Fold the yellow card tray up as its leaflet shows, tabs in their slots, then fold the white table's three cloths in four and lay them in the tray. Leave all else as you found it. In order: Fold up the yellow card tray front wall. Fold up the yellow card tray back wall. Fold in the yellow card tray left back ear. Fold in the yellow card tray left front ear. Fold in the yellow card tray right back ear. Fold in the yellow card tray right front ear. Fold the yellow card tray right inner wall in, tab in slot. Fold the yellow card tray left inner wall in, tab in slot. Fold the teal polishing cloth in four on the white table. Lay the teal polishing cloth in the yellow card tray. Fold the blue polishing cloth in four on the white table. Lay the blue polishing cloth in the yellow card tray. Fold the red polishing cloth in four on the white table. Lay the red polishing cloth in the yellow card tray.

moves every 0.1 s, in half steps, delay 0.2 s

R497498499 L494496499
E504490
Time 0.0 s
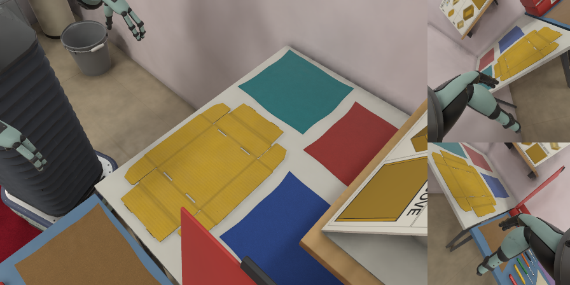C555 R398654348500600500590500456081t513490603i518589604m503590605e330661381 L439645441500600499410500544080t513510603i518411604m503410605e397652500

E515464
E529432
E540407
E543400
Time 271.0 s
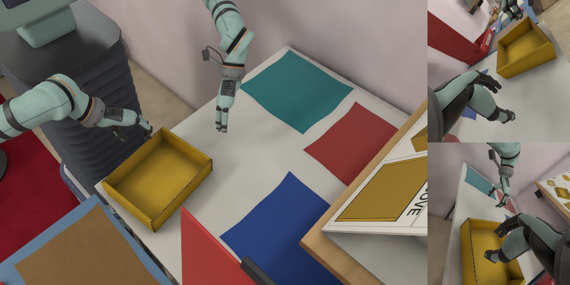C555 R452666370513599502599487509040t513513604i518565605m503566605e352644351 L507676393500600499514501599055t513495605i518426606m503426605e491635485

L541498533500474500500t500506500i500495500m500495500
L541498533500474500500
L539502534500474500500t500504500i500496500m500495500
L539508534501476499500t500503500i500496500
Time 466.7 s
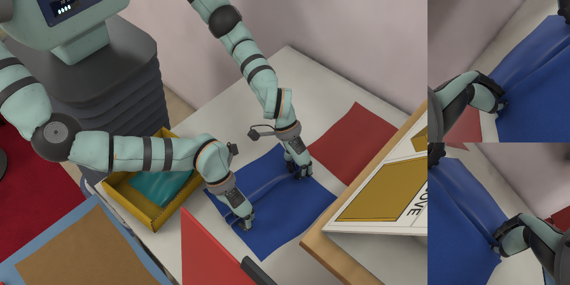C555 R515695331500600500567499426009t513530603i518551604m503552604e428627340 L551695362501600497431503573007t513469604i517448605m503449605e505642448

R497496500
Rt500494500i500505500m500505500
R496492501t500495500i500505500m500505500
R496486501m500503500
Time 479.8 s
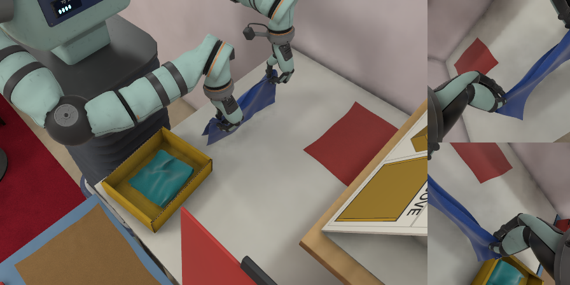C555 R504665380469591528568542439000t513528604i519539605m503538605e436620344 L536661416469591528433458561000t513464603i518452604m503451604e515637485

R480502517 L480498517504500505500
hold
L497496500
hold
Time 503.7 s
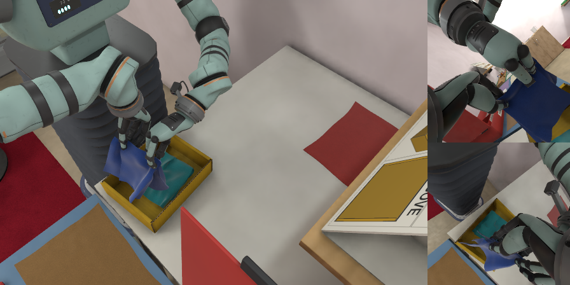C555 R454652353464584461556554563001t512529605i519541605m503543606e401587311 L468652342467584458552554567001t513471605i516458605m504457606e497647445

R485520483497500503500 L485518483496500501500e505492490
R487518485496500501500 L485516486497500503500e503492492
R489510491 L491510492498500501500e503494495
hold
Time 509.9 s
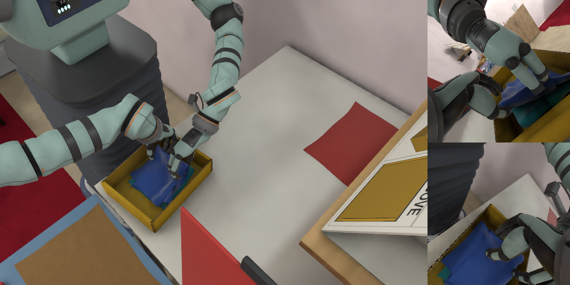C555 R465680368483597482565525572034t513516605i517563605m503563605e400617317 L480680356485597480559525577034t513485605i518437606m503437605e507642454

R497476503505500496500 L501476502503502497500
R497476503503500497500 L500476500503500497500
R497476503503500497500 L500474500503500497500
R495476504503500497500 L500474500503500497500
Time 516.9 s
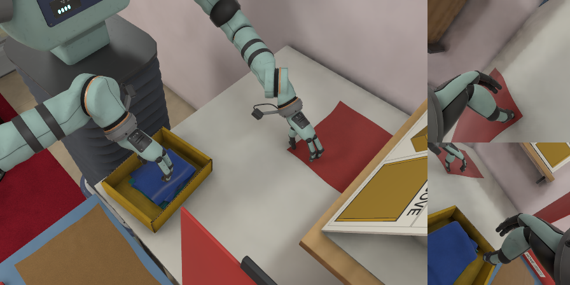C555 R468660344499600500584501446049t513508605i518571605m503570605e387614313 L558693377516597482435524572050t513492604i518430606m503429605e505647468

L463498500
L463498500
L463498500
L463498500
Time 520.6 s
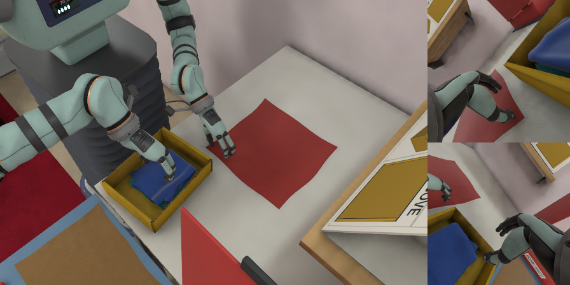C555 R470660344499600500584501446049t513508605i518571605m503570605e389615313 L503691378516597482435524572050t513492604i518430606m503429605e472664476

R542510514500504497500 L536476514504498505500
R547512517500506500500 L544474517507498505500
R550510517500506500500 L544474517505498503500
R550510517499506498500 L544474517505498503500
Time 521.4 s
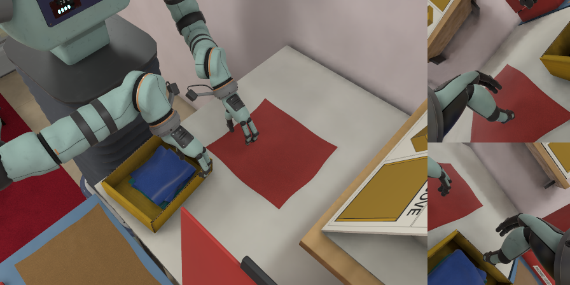C555 R489665350499600500580501440049t513508605i518571605m503570605e408620321 L518683384511599488432516572050t513492604i518430606m503429605e481662476

R540522524500504500500 L553502520505498506500
R540522524500504497500 L553502520505498506500
R541520522500504497500 L553502520505498503500
R541520522499504498500 L551502522505498503500
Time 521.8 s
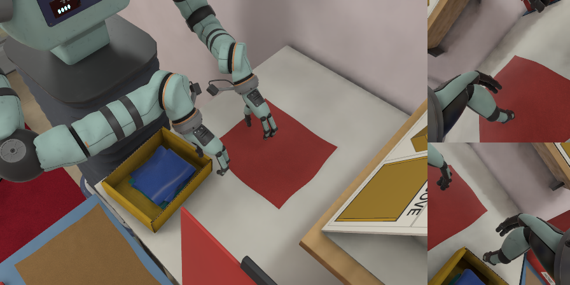C555 R499670355499600500578501438049t513508605i518571605m503570605e417624329 L530683389506599492431510572050t513492604i518430606m503429605e488658477

R541522522499504498500 L551504522505498503500
R541522522500506497500 L553504520505498503500
R540522521e541496544 L550502520504498505500
R534526518502502499500 L534504515503500503500
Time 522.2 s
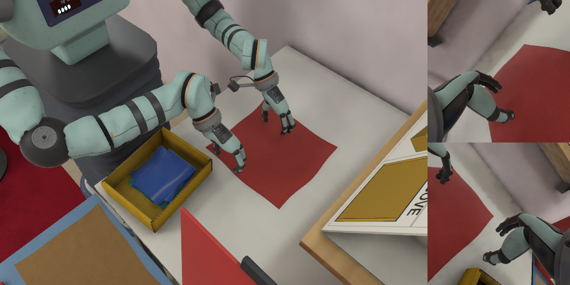C555 R509676360499600500576501435049t513508605i518571605m503570605e426626337 L542685393503600496430505571050t513492604i518430606m503429605e495655478

R529532515500502500500 L519510510
R525534513499502498500 L512510505503500500500
R523532511500502497500 L511510506
R515524508500502497500 L511512506
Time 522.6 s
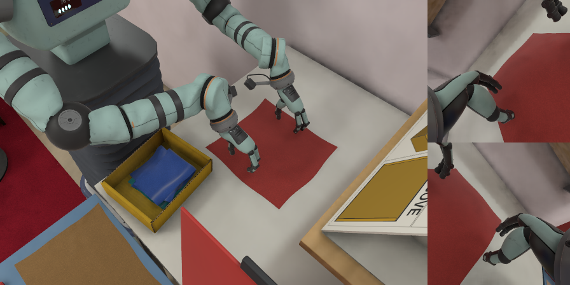C555 R518683364499600500574501433049t513508605i518571605m503570605e433626347 L551687397500600499429501571050t513492604i518430606m503429605e499652479

R505514506 L511510506500498500500
R500510506 L505504503
R500508503 L498498501500500500500
R498504501
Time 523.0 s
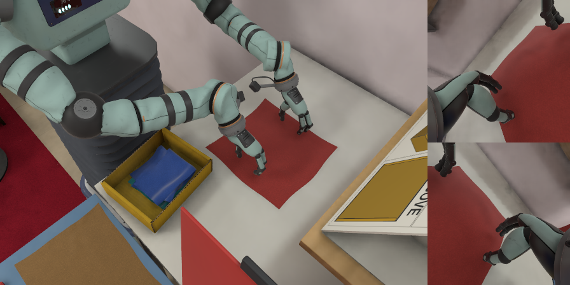C555 R522689366500600500573500432049t513508605i518571605m503570605e437627353 L554690398500600500429500570050t513492604i518430606m503429605e500651479

hold
hold
hold
R496500501 L497502500
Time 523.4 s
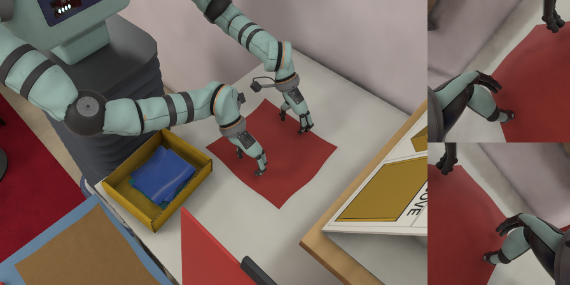C555 R523691367500600500573500432049t513508605i518571605m503570605e437627355 L554691398500600500429500570050t513492604i518430606m503429605e500651479

R497506500 L499506498499500498500
R497506500501500502500 L499506498497500497500
R496506498 L497506500
R496506498 L497506500497500497500
R494506500 L496506498
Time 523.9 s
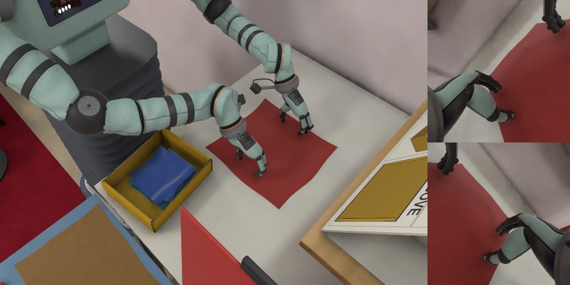C555 R523692367499600500573501432049t513508605i518571605m503570605e437627356 L554692398501600499429501570050t513492604i518430606m503429605e500652479

R496504501 L496504498
R497504500 L497504500
R497504500 L498504501
R496502501 L497502500
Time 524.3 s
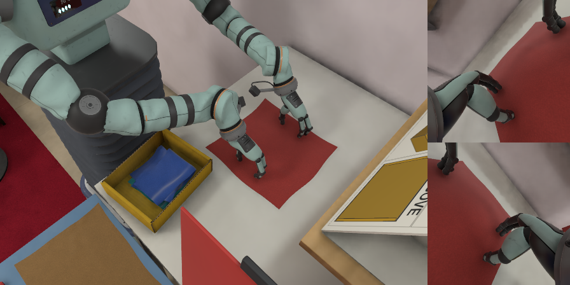C555 R523694367499600501573501432049t513508605i518571605m503570605e438628357 L554694398502600498429503570050t513492604i518430606m503429605e499652479

L497500500
R494500500501500502500
hold
Lt500499501
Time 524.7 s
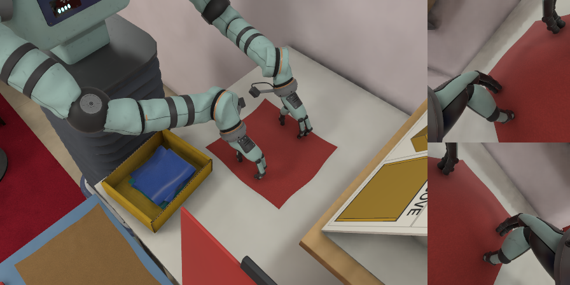C555 R523695367499600500573501432050t513508605i518571605m503571605e438628357 L554695398502600498429503570050t512492604i518430606m503429605e499652479

Rt500504500i500497500m500497500 Lt500496500i500502499m500503500
Rt500506500i500495500m500495500 Lt500495500i500504500m500505500
Ri500495500 Li500505500
Rt500505500i500495500m500495500 Lt500495500i500505500m500505500
Rt500504500i500495500m500495500 Lt500495500i500505500m500505500
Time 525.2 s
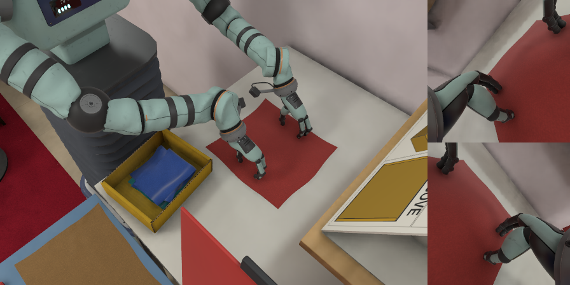C555 R523695367499600501573501432045t513511605i518569605m503569605e438628357 L554695398502600498429503570047t513491604i518431605m503432605e499652479

Rt500504500i500495500m500495500 Li500505500m500505500
Rt500504500i500495500m500495500 Lt500495500i500505500m500504500
Rt500504500i500495500m500496500 Li500505500m500504500
Rt500504500i500495500m500496500 Lt500495500i500505500m500504500
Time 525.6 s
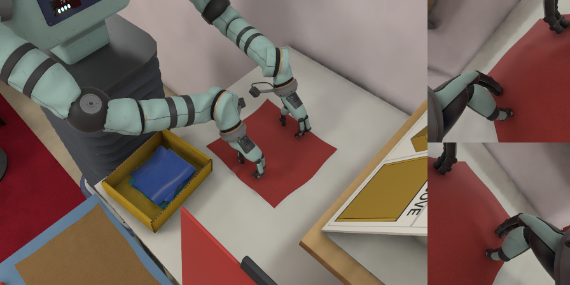C555 R523695367499600501573501432035t513516605i517564605m503563605e438628357 L554695398502600498429503570037t512488604i518438605m503438605e499652479

Rt500505500i500495500m500496500 Lt500495500i500505500m500504500
Rt500505500i500495500m500496500 Lt500495500i500505500m500504500
Rt500505500i500495500m500496500 Lt501495500i500505500m500504500
Rt500505500i500495500m500496500 Lt501495500i500505500m500504500
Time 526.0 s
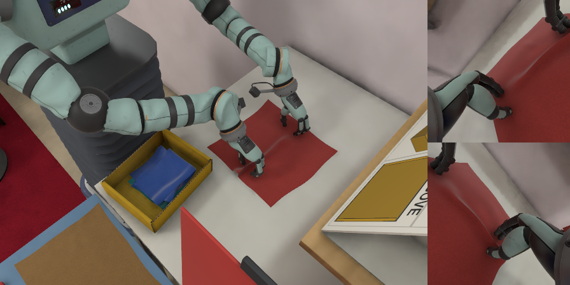C555 R523695367499600501573501432025t513521605i517559605m503558605e438628357 L554695398502600498429503570028t512484604i518444605m503442605e499652479

Rt500505500i500495500m500496500 Lt500495500i500505500m500504500
Rt500505500i500495500m500496500 Lt500495500i500505500m500504500
Rt500505500i500495500m500496500 L497502500t500495500i500506500m500505500
Rt500506500i500495500m500495500 Lt500494500i500506500m500505500
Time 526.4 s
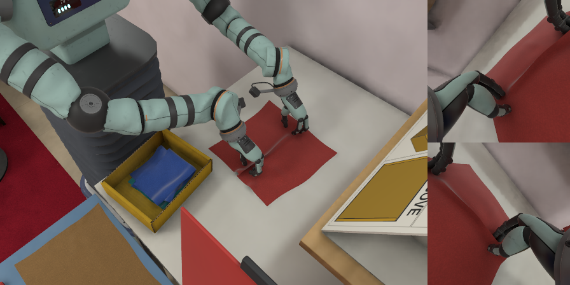C555 R523695367499600501573501432014t513526605i517553605m503553605e438628357 L554695398502600498429503570019t512480605i518450605m503447605e499652479

Rt500506499i500495500m500495500 Lt500494500i500506499m500505500
R497500500t500506499i500494500m500495500 Lt501494500i500507499m500505500
Rt500506500i500494500m500495500 Lt501494500m500505500
Ri500493499m500495500 Lt500494500i500504499m500505500
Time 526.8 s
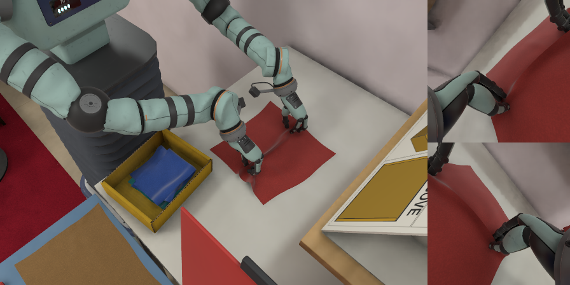C555 R523695367499600501573501432004t513531605i517548606m503548605e438628357 L554695398502600498429503570008t512475605i518456606m503453605e499652479

Rt500501500i500492498m500494500 Lt500494500m500505500
Rt500501499m500494500 Lt500493499m500505500
Rt500509497m500498498 Lm500502499
Rt501513497i499494498m501498498 Lt501490497i499505498m500503498
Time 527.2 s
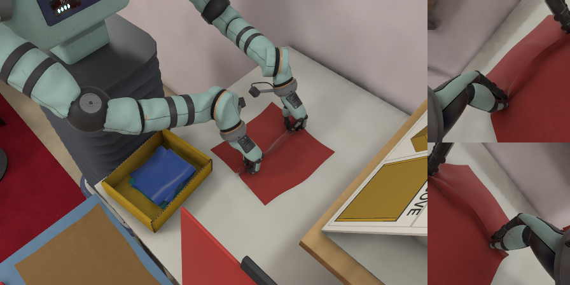C555 R523695367499600501573501432000t513532606i518544606m503544606e438628357 L554695398502600498429503570000t512471605i518460605m503459606e499652479

hold
Li499505498
hold
hold
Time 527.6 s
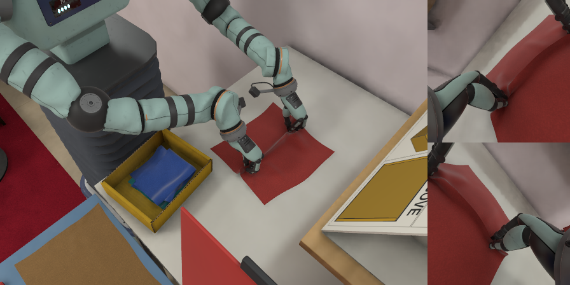C555 R523695367499600501573502432000t513532606i518543606m504543606e438628358 L554695398502600498429503570000t513468605i518462604m503460605e499652479

L498500501
L498498501t502483494i498510495m501506497
L498494501t504471485i497518490m502510494
L497490500t506461475i495524484m502514491
L499490498t507463476
L499490498t506476486i498513491m502507495
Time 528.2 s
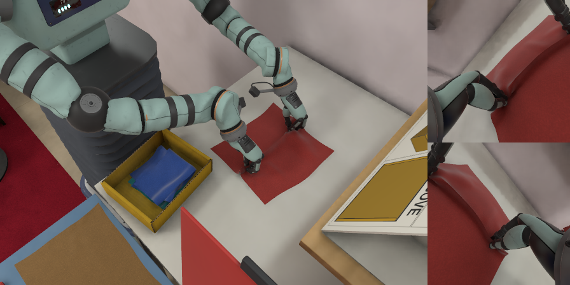C555 R523695367499600501573502432000t513532606i518543606m504543606e438628357 L554695398502600498429503570000t511466604i518463604m503461605e499652479

L499490498t503492497i500501499m500500499
L499492498t502510502i501486503m500488502
L500490497t502507502i501490502m501493501
L502488496t502513502i500488501m501490501
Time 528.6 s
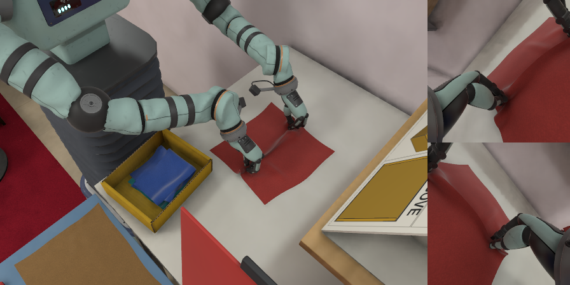C555 R523695367499600501573502432000t512532606i518543606m504543606e438628357 L554693398502600498429503570000t511460602i518464603m502461604e499652479

L502486496t502508502i500495501m500497500
L502484496t501509501i499492501m500493500
L503484495t500504500i499497500m500497500
L503488492501500502500t500508500i499492500m500492500
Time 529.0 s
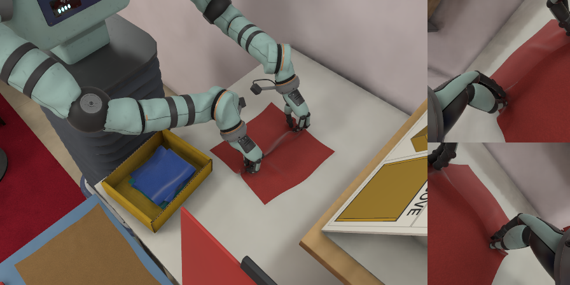C555 R523695367499600501573502432000t512532606i518543606m504543606e438628357 L555691397502600498429503570005t513470604i518452605m503451605e500651478

L504494489t500502500i500498500m500498500
L505496488503500503500t500506500i500493500m500493500
L505498488t500510500i500490500m500490500
L503496492503500500500t500515500i500485500m500485500
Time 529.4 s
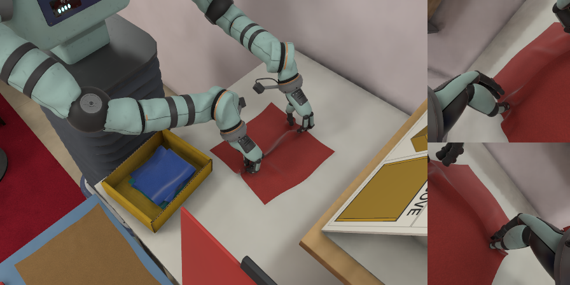C555 R523695367499600501573502432000t512532606i518543606m504543606e438628357 L556689396501600498429502570018t513476604i518445605m503445605e501650476

hold
Lt500508500
hold
L497498500
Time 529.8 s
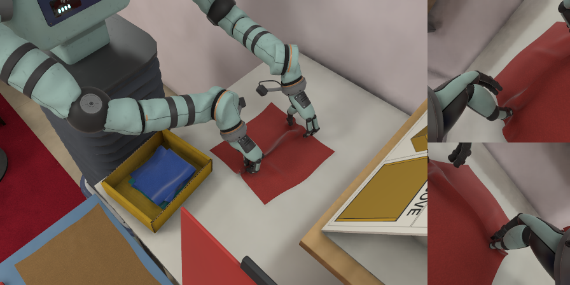C555 R523695367499600501573502432000t512532606i518543606m504543606e438628357 L558689394500600500429500570044t512489604i518432605m503432605e503649474

L493502501500502500500
L487506503499506498500
L484506503497506497500
L484508503497506497500
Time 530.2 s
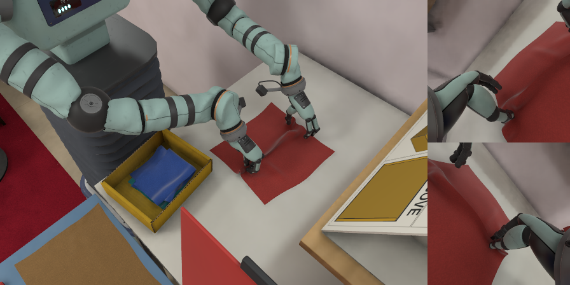C555 R523695367499600501573502432000t512532606i518543606m504543606e438628357 L557690394500600500429500571050t512492604i518430605m503430605e502650474

L487510503499506498500
L493510501
L497508500
L497508500
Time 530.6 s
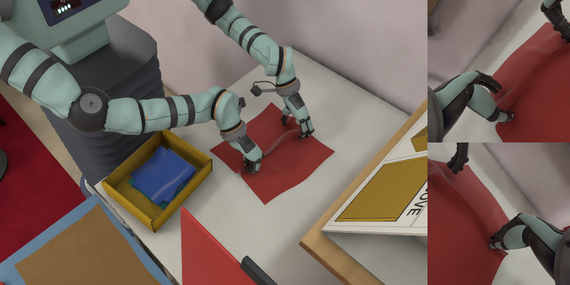C555 R523695367499600501573502432000t512532606i518543606m504543606e438628357 L554692395502600498433502574050t512492604i518430605m503430605e501651477

L497508500
L497504500
L499502498
L497504500
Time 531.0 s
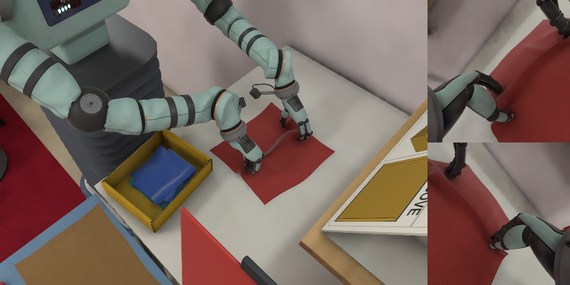C555 R523695367499600501573502432000t512532606i518543606m504543606e438628357 L554695395502600498433502574050t512492604i518430605m503430605e500651477

L497504500
Lt501499500
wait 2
Lt501495500i500503500m500503500
Lt501494500i500505500m500505500
L498502501i500505500
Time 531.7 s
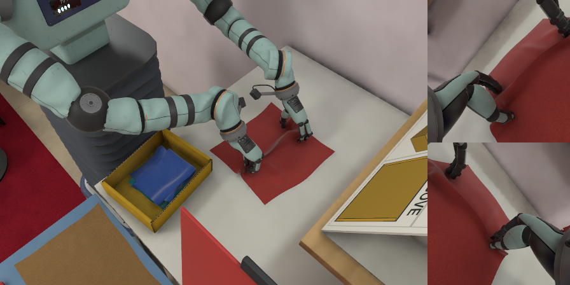C555 R523695367499600501573502432000t513532606i518543606m504543606e438628357 L554695395501600499433502574050t512493604i518430605m503430605e500651476

Li500505500m500505500
Lt500495500i500505500m500505500
L497502500t500495500i500505500m500505500
Lt500495500i500505500m500505500
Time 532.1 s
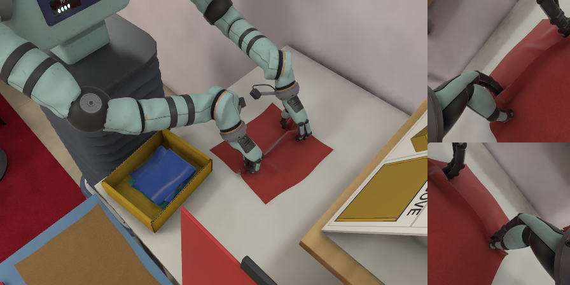C555 R523695367499600501573502432000t513532606i518543606m504543606e438628357 L554695395501600499433502574041t513490604i518436605m503436605e500651476

Li500505500m500505500
Lt500495500i500505500m500505500
Li500505500m500505500
Lt500496500i500505500m500505500
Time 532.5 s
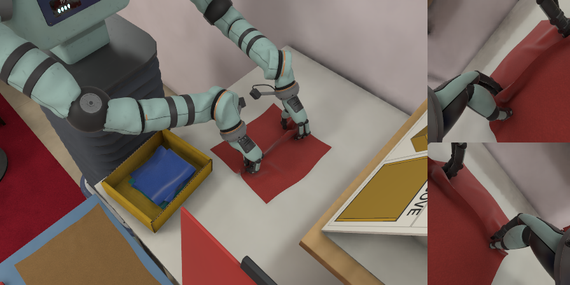C555 R523695367499600501573502432000t513532606i518543606m504543606e438628357 L554695395501600499433502574032t512487604i518442605m503442605e500651476

Lt500495500i500506500m500505500
Li500506500m500505500
Lt501495500i500506500m500505500
Li500506500m500505500
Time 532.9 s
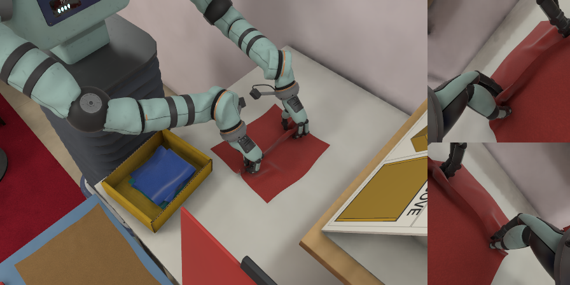C555 R523695367499600501573502432000t513532606i518543606m504543606e438628357 L554695395502600498433502574022t512483604i518448606m503448605e500651476

Lt500495501i500506500m500505500
Li500506499m500505500
Lt500494500i500507499m500505500
Lt500493500i500506499m500505500
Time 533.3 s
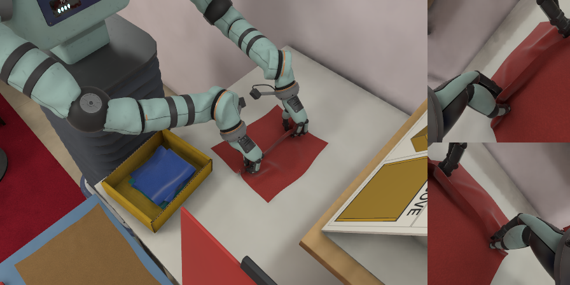C555 R523695367499600501573502432000t513532606i518543606m504543606e438628357 L554695395502600498433502574012t512479605i518454606m503454605e500651476

Lt500492500m500505500
Lt500493500i500503499m500505500
Lt500492499
Lt501493498i500503499m501502499
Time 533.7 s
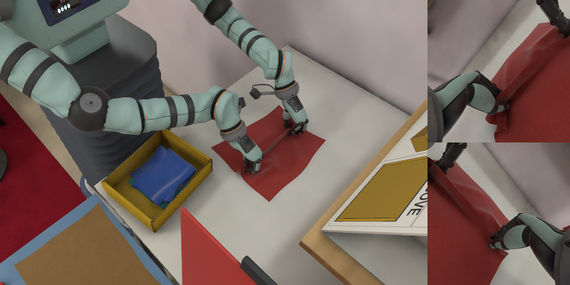C555 R523695367499600501573502432000t513532606i518543606m504543606e438628358 L554695395502600498433502574001t512474605i518461605m503459606e500651476

Lt501490497i499505498m501503498
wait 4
R496498498t501513496i499492497 L497500500t501489497i499506498m500504498
R496496498t501518494i499489496m500495497 L497498500t502484495i499508496m500505497
R497494500t502520493i499488495 L498496501t502482494i499510495m500506497
